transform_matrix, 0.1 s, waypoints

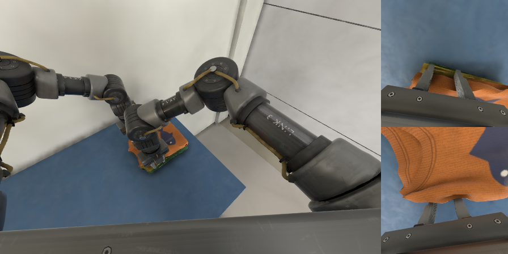R 384 126 854, 0 0 -100, 61 -80 0, 35. L 541 245 852, 0 0 -100, 60 -80 0, 45. Base. Head -3 53. Camera 125 -3 1446, 60 -3 -80, -5 -100 0
right matrix: 0.795 0.606 0.003 0.384 0.606 -0.795 -0.004 0.126 0.000 0.005 -1.000 0.854; gripper: 0.035
left matrix: 0.797 0.605 0.005 0.541 0.605 -0.797 0.004 0.245 0.006 0.000 -1.000 0.852; gripper: 0.045
base: 0.000 0.000 0.000
head: -0.052 0.919

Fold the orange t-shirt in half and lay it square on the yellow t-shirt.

right matrix: 0.793 0.609 -0.001 0.385 0.609 -0.793 0.006 0.126 0.002 -0.006 -1.000 0.854; gripper: 0.045
left matrix: 0.795 0.607 -0.004 0.539 0.607 -0.795 0.008 0.245 0.001 -0.009 -1.000 0.851
base: 0.001 0.000 -0.001
head: -0.064 0.916
